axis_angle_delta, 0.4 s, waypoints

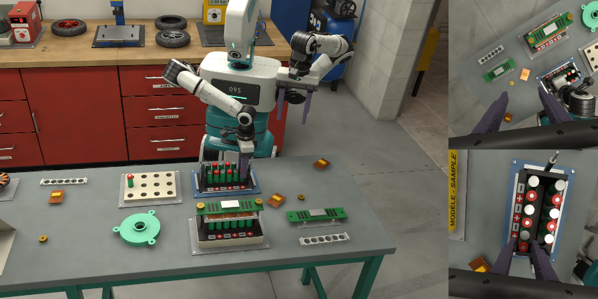R 362 89 73, 0 0 -100, -93 -37 0, 36. L 437 250 395, 0 0 -100, 0 -100 0, 69. Base. Camera 1633 279 1094, -80 -17 -58, -23 97 4

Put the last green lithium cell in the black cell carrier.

right position: 0.0 0.0 0.0
left position: 0.0 0.0 0.0; gripper: 4.4
base: 0.0 0.0 0.0
